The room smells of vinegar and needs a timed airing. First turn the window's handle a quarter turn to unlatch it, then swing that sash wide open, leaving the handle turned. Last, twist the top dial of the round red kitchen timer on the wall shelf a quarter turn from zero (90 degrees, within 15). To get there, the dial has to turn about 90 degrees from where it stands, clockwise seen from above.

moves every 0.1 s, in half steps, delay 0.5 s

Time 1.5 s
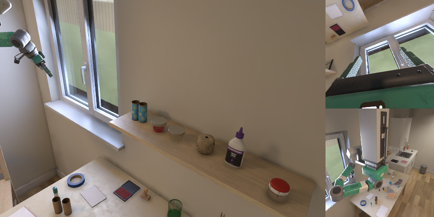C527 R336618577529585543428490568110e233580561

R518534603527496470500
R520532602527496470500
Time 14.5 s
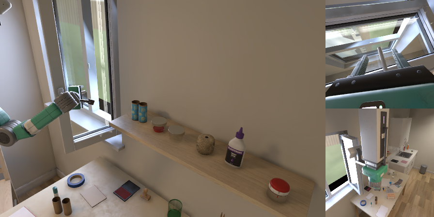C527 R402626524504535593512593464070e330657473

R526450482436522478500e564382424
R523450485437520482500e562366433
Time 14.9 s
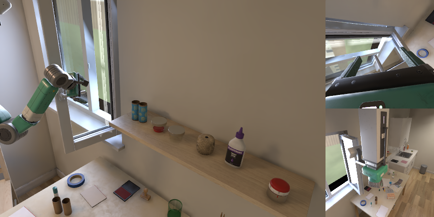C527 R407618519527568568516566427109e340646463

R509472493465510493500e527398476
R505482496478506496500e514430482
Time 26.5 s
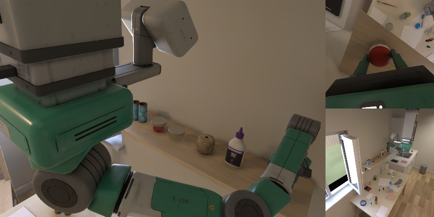C527 R607643389500600500400500496060e547607331

hold
hold
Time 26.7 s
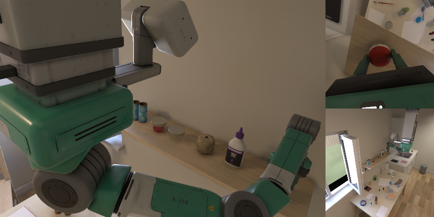C527 R607643389500600500400500502060e547608331

R501498502
R499494502500500500507e501490496
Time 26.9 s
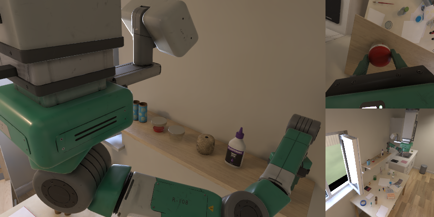C527 R607643389500600500400500502060e547608331

R498474501499500498500e505470486
R497452497501500496509e508452475
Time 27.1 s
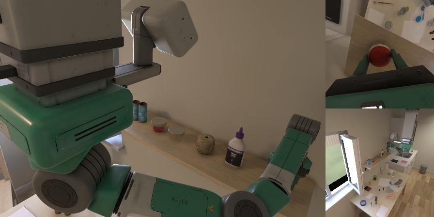C527 R607643389500600500400500502079e547608331

R493430496506500484500e502462454
R484418494511500472510e493484438
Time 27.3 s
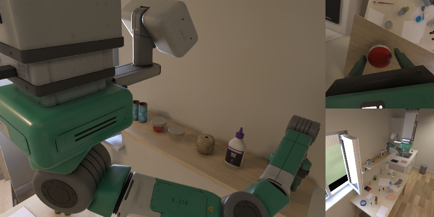C527 R607644389500600500400500502079e547608331

R470418490515500463500e488498427
R463426485515500463504
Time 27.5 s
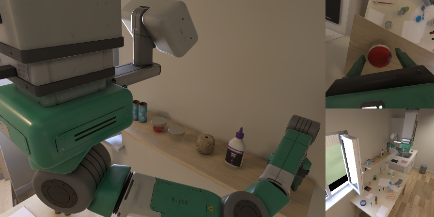C527 R606643389500600500400500502086e547606330

R456440483511500466500
R456452485511500472500
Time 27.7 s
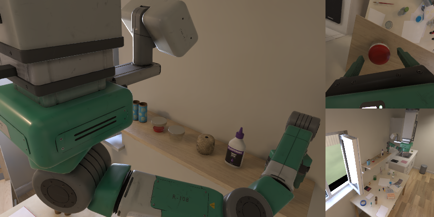C527 R606637389502600500400502502095e548601327

R461470488509500479500
R472482489506500486500
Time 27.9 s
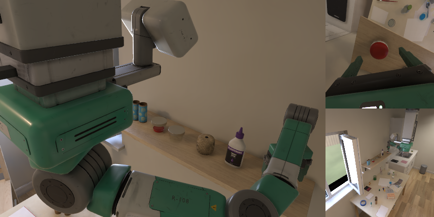C527 R604628388514599505401514502105e546601319

R484492494
hold
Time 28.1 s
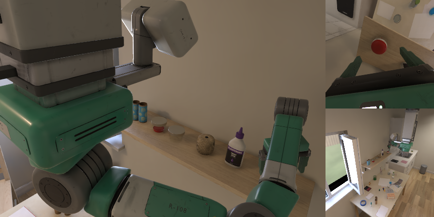C527 R600621387527596509404526503109e544602312

R500500500
hold
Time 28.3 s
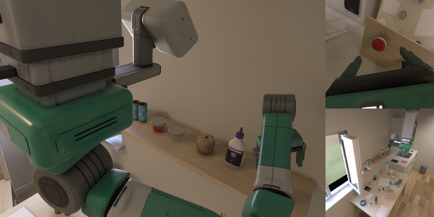C527 R596617385536593512407535504109e543604308

hold
hold
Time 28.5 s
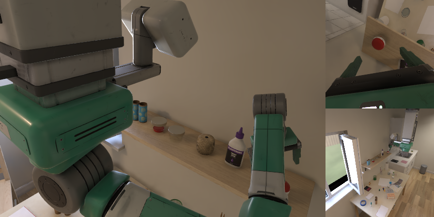C527 R594616385539591514408539504109e542604307

hold
hold
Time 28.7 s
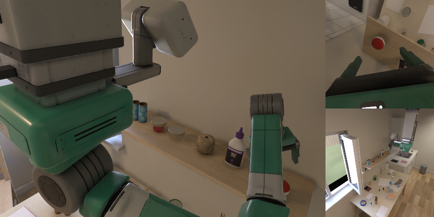C527 R593615384540591514408540505109e542605306

hold
hold
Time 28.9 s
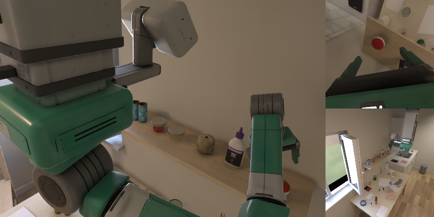C527 R593615384540591514408539505109e542605306

hold
hold
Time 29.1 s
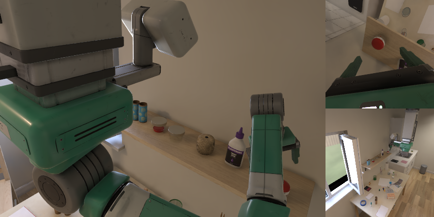C527 R593615384540591514408539505109e542605306

hold
hold
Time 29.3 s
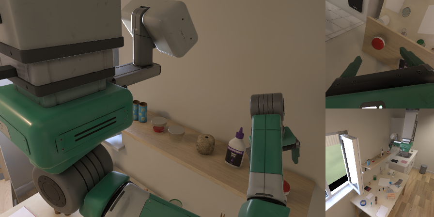C527 R593615384540591514408539505109e542605306

done
